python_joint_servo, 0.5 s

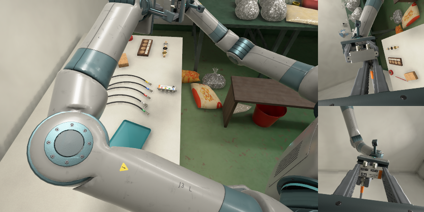R joints 73 22 -30 60 -30 87 -147, 672 -98 1292, -35 90 27, 11 -25 96, 54. L joints 114 29 -89 91 114 -38 87, 694 -72 1281, 36 -82 -45, -18 41 -89, 11. Torso joints 643. Camera 239 440 1584, 43 -49 -76, -75 -66 0
right.servo_j([1.274, 0.384, -0.527, 1.052, -0.532, 1.518, -2.563])
right.gripper.move(0.054)
left.servo_j([1.994, 0.513, -1.555, 1.592, 1.990, -0.671, 1.522])
left.gripper.move(0.011)
torso.move(0.643)

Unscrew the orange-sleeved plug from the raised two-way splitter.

right.servo_j([1.535, 0.394, -0.695, 0.908, -0.749, 1.746, -2.557])
right.gripper.move(0.044)
left.servo_j([2.125, 0.265, -1.593, 1.198, 2.137, -1.226, 1.413])
left.gripper.move(0.000)
